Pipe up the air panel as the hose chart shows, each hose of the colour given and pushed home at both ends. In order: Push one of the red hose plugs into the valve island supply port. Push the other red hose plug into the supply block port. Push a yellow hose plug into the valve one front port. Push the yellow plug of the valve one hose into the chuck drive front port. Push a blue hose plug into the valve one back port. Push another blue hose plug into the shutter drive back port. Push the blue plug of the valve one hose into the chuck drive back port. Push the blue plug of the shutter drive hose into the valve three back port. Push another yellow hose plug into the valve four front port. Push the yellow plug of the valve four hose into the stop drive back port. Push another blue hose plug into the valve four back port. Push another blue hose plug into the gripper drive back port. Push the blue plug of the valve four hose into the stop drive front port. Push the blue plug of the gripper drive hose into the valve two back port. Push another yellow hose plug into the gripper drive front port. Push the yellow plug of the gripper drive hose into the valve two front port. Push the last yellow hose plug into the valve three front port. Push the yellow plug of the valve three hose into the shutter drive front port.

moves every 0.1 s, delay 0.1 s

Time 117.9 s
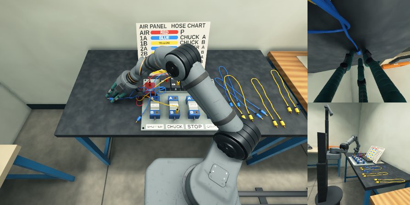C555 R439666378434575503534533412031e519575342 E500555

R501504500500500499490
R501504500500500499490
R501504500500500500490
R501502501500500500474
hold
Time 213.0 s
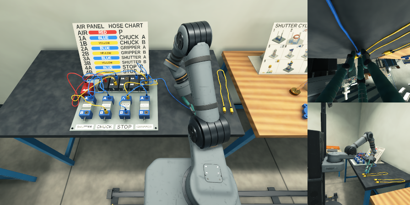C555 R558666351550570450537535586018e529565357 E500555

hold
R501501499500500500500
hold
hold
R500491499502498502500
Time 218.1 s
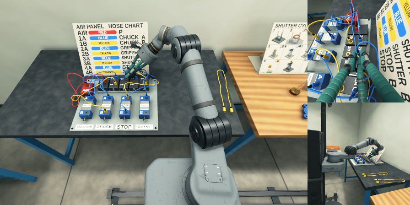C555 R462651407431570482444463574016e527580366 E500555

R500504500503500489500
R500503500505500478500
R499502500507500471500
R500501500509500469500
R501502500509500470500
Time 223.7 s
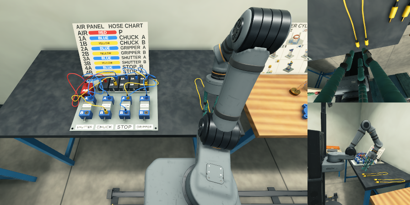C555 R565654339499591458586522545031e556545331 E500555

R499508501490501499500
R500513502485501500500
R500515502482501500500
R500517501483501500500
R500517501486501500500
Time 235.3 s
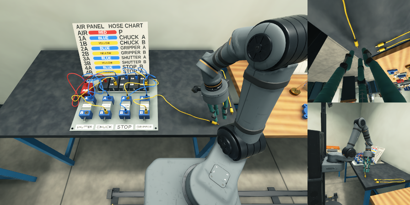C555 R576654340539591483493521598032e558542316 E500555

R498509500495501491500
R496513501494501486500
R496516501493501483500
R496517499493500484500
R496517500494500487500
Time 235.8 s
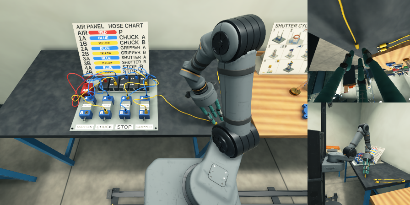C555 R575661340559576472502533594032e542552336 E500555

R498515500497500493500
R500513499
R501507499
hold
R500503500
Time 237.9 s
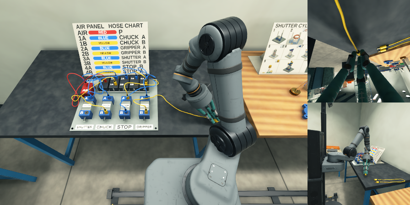C555 R573656340558578476497532595016e545547328 E500555

R495445503504494512500
R493443503504494513500
R487446506503494514500
R472460514503493515500
R458476521503493515500
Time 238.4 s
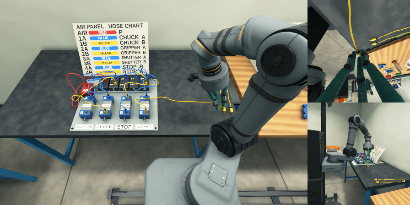C555 R567627343538592490478519596016e559538299 E500555

R449489525502493515500
R446496527502494515500
R446498527503494515500e492502518
R446499527503493515500
R446499526502493516500
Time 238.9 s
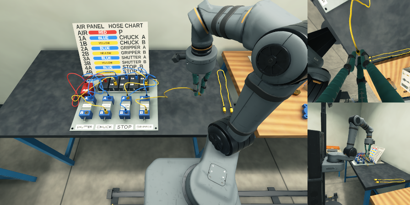C555 R540622356513599497463508593016e554539307 E500555

R445499527502494516500
R445499527502494516500
R446499527502494516500
R446499528501494516500
R445499527501494516500
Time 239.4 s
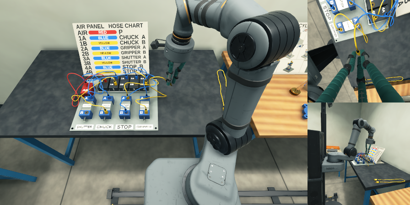C555 R511622371486599499452494587016e546542320 E500555

R444499528501494516500
R445498527500494516500
R445499527500494516500
R445501528500494516500
R448509527499494517500
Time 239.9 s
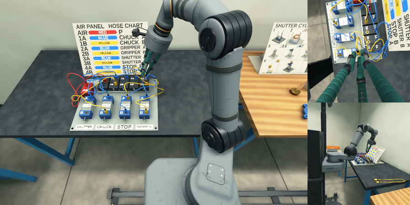C555 R482621385460591494445481581016e534551338 E500555

R453520524498493518500
R466532518498494517500
R481540511499496515500
R490539506499497512500e507529519
R494533504499497509500e505526516
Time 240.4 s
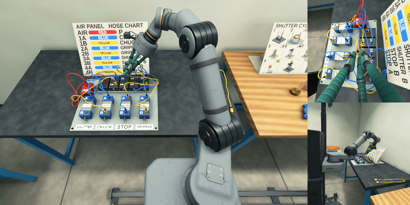C555 R463636394438577484443469576016e531567354 E500555

R496526503499498507500
R497519502499499504500
R499509501
R500503501500500501500
hold
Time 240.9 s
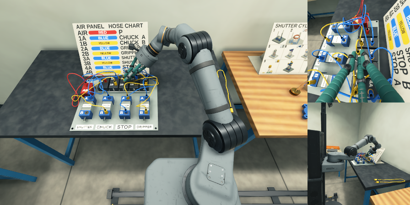C555 R461646395432571481443465574016e532573358 E500555

R500500500500500500500
R501501500
R502504500499500499500
R503507501498500499500
R502508501
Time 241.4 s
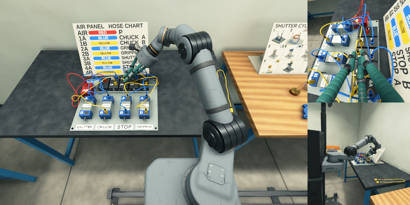C555 R462647396432571481443466575016e532574359 E500555

R500506500
R499505500
R499505499
R499506500
R500506500
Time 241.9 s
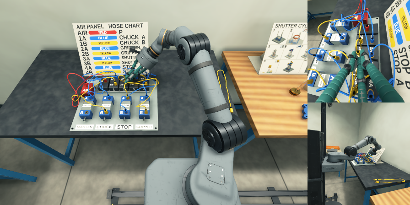C555 R462651396432571480443466575016e531576360 E500555

hold
R500504500500500499500
hold
hold
R500503500503499489500
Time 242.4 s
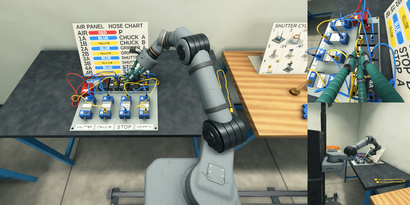C555 R462651396432570480443466575016e531576360 E500555

R500502500506499478500
R500502499508499471500
R502501500508499469500
R503502500508500470500
R502503501507500475500
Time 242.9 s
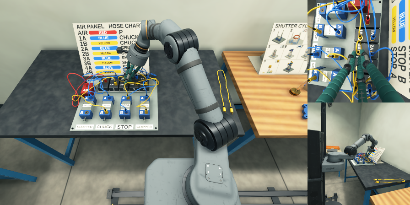C555 R461650396467594488432485571016e512569353 E500555

R503507501503500488500
R504511501499500501500
R504514501
R503516501499500501500
hold
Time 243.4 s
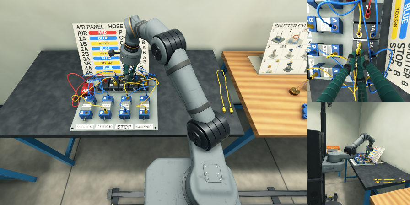C555 R461651396476597492431488571016e509569353 E500555

hold
R501506500
R501503500
R501502500
hold
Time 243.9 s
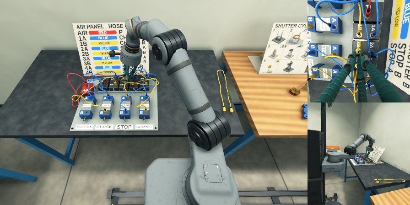C555 R462652396477597492430489571016e510569353 E500555

hold
hold
R501502500499500499510
hold
hold
hold
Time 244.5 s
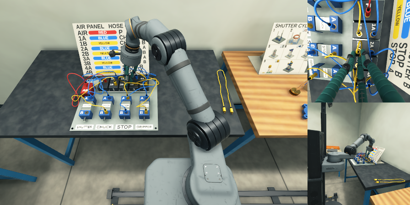C555 R462652395477597491430490571026e509570353 E500555

R500498500501500500506
R502491501
R504482501
R506471500500503499500
R509463499500507497500
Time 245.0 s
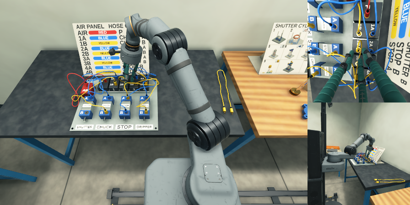C555 R463647396477597492431490571032e510566351 E500555

R515456497500512495500
R522454493501517494500
R536466489501520493500
R549480485500521492500
R556492484498521492500
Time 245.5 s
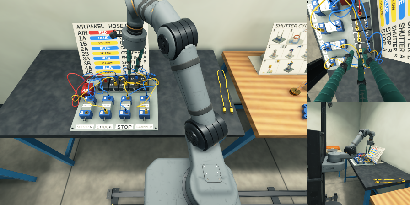C555 R476626392485599500453493588032e519553341 E500555

R557499484498521492500e532484480
R557502483498520492500
R557501482497520493500
R556501482496520493500
R556501483496520493500
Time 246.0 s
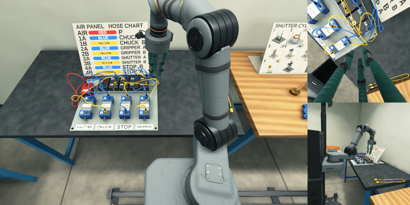C555 R507625383498600500489500599032e535545330 E500555

R556501484496521493500
R557501484495521493500
R557501484494520493500
R556502484494520494500
R556502483494521494500
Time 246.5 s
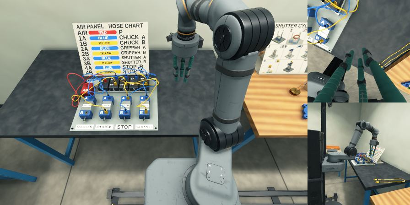C555 R537625374507599491527506596032e547542324 E500555

R556501483494521495500
R555501484494520496500
R555501485493520496500
R555503485493520496500
R554507486493521496500
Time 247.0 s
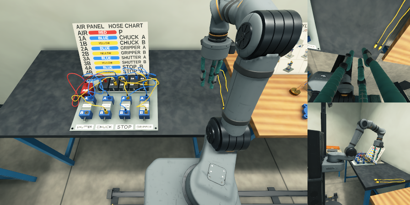C555 R567626366508597477562513577032e560543325 E500555

R547520488493521497500
R538533490492521498500e530516521
R528539493493518498500
R520539496495515499500
R513535496497512499500
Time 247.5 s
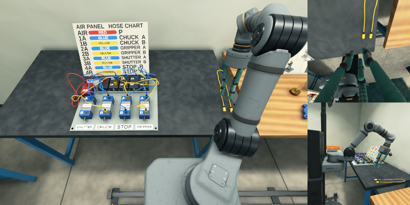C555 R588641360500592462586519547032e574552336 E500555

R510529498498510499500
R507520498498507500500
R506514499499505500500
R503507500
hold
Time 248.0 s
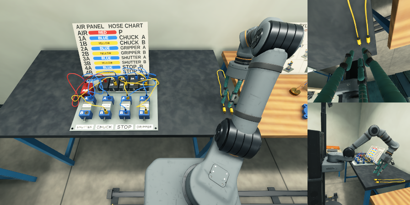C555 R593653358494590458592521532032e580558342 E500555

hold
hold
R500504501495500501500
R501509502490500502500
R503515504485500502500
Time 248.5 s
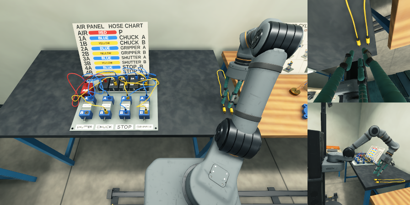C555 R593654359493588454592523531032e581562347 E500555

R504517504482499502500
R503519503483499503500
R502519502486500502500
R501517501492500501500
R500514500497500500500
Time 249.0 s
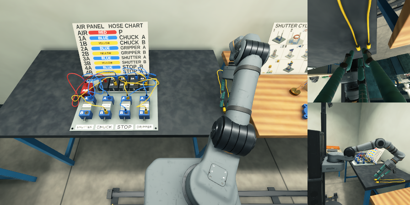C555 R594664360489571431591535523032e583587362 E500555

R500508500
R500503500
hold
hold
R500503500500500500490
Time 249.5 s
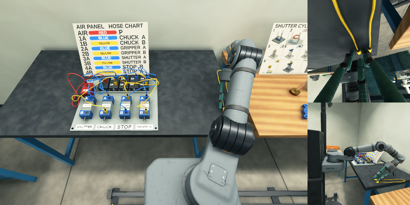C555 R594666361490571430591535522032e583589363 E500555

R501504501500500500490
R501504501500499500490
R501503500500499500490
R500502500501500501477
hold
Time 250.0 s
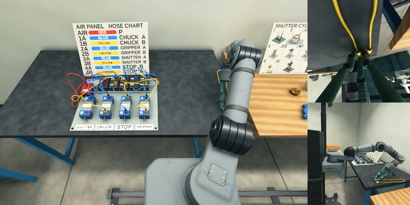C555 R595666361490571430591535523018e583589363 E500555

R500501500500500500500
hold
hold
hold
hold
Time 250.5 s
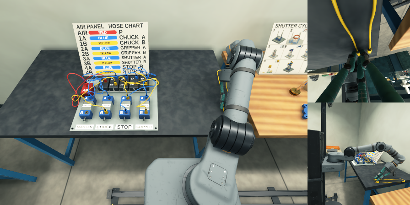C555 R595667361490571430591535523016e583589363 E500555

hold
R498491500502497500500
R497480500505493500500
R497468500508489500500
R496460500510486500500
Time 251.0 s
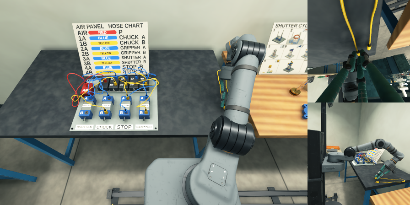C555 R594659361497576435588533534015e579577359 E500555

R495451500512483500500
R494444500513480501500
R492442501514479503500
R487445503514478505500
R472459507514477506500e482472456
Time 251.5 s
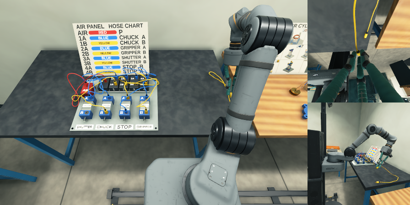C555 R589630362514591460567521571015e567549335 E500555

R457475513514476507500
R448488516513477508500
R444495518512479509500
R444498518511480510500
R445498518510480511500
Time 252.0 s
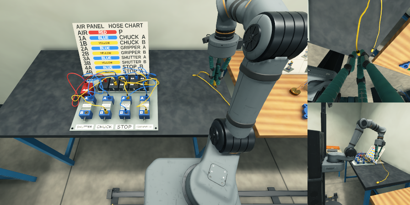C555 R562622370511599489529507595016e557541320 E500555

R445498518509480512500
R444498519509479513500
R444498519509479514500
R444498519508480514500
R444498520506480515500
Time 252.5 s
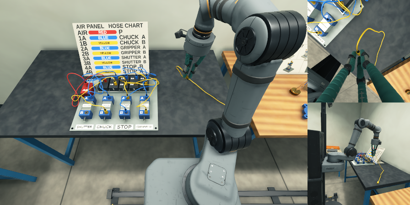C555 R532621380490599505490494599015e552541319 E500555

R444499520505480515500
R443499521504479515500
R443498520503479516500
R443498521502480516500
R444500521501480516500
